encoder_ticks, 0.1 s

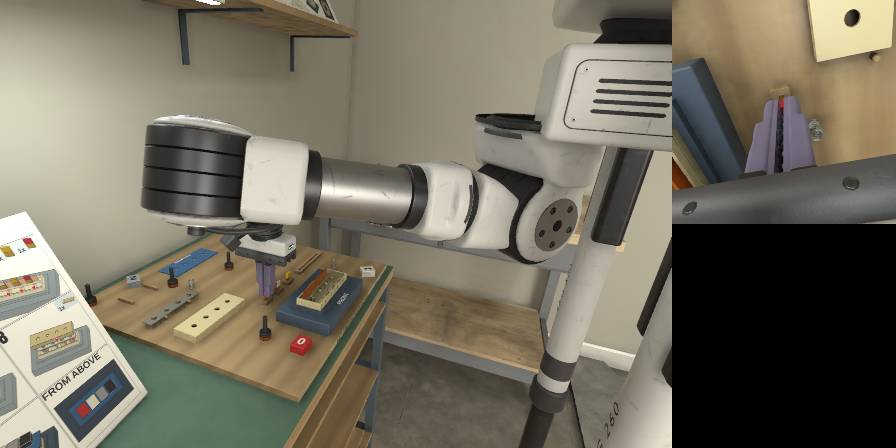R joints -46 100 103 119 87 74 18, 655 -86 42, 0 0 -100, 100 0 0, 3. Torso joints 680. Base. Camera 276 495 450, 35 -87 -36, -92 -39 5
1528,3185,3222,3402,3043,2889,2255,3,680,0,0,2048

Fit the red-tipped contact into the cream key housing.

1524,3197,3206,3407,3027,2898,2256,0,680,0,0,2048
